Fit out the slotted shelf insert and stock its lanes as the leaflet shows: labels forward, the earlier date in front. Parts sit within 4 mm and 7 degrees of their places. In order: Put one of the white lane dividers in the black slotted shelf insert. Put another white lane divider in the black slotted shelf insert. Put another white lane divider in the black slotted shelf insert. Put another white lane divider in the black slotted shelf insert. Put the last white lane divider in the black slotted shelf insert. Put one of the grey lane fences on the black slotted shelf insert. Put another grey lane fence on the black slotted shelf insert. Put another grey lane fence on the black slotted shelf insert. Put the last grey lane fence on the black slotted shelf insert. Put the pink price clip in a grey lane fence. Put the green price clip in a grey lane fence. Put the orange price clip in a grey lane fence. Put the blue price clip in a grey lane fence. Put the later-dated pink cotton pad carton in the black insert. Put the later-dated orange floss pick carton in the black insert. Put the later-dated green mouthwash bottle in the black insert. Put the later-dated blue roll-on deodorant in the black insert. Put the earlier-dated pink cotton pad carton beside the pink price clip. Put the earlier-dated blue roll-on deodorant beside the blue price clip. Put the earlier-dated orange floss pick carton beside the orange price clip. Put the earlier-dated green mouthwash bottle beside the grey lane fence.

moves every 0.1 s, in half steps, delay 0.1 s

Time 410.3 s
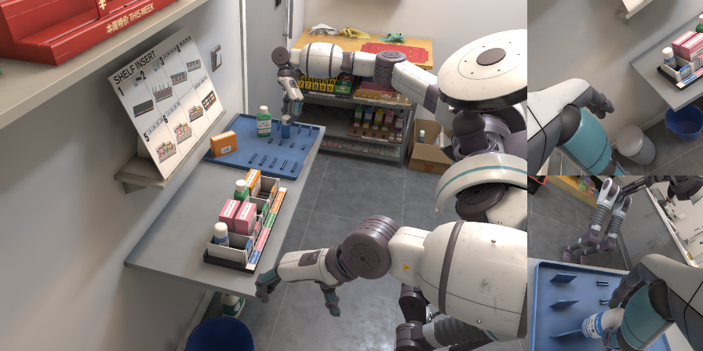C538 R528722637477597487551500414033t521529653i530579655m506585655e625662628 L521682375500600500594500467119t522514652i530370654m506370654e642606307

Rt501510498i500496498
hold
Rt501509498i500495498m500497499
Rt501510498i500494498m500496498
Rt501510498i500493498
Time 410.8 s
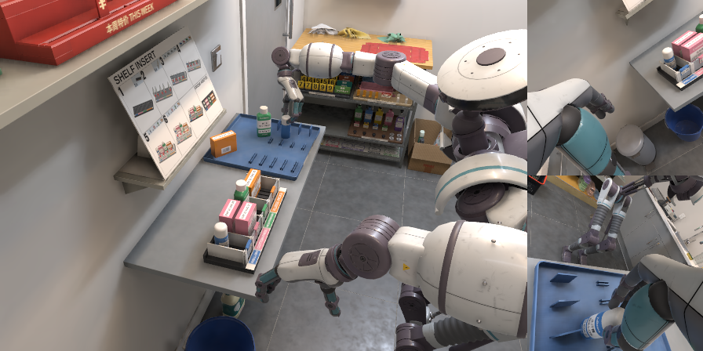C538 R527722637477597487551500414029t522532653i530579654m506584654e625662628 L521682375500600500594500467119t522514652i530370654m506370654e642606307

Rt500511498m500495499
R500496500t500512497
R499476498i499493499
R499456489500502500500t501513497m501494498
R495450455500510500500i499492498m501493498e525480508
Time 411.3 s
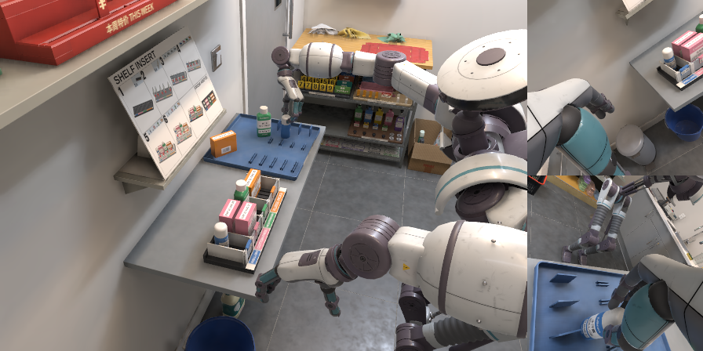C538 R527720637478597487551500414027t521533653i530578654m505584655e625662628 L521682375500600500594500467119t522514652i530370654m506370654e642606307

R489460417500518500500t501514497i500491497m501492497e536484511
R486468393500522500500t501516496i500490497e538490512
R484470388500524500500t501517496e537494509
R484472388498526501500e527494508
R482472388498526501500e524492505
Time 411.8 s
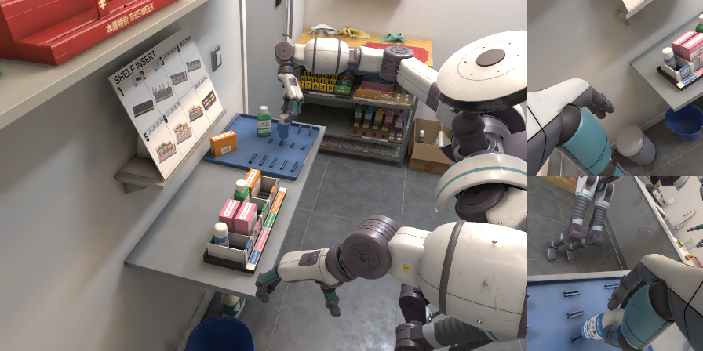C538 R525711618476597492538502408026t522533653i530576654m506583654e632659630 L521682375500600501594500467119t522514652i530370654m506370654e642607307

R482474388496524501500e518492503
R480474387496524501500e504492501
R482474388498524501500e502494501
R480470387498524501500m500491498e496490499
R482472388498524501500e492486498
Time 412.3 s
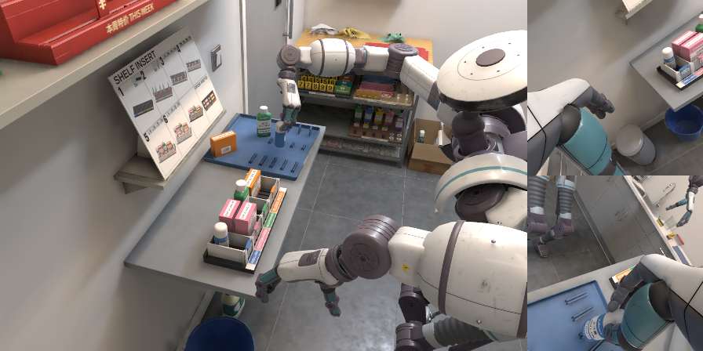C538 R521704591475597497517501402020t522537652i530571653m506584654e635656631 L521681375500600500594500467119t522514652i530370654m506370654e642606307

R480472387498524501500i500497499m500488496e487484496
R480472387498524501500e479484494
R480472387498524501500e471482491
R482474388498524501500e469480491
R482472388498524501500e462474487
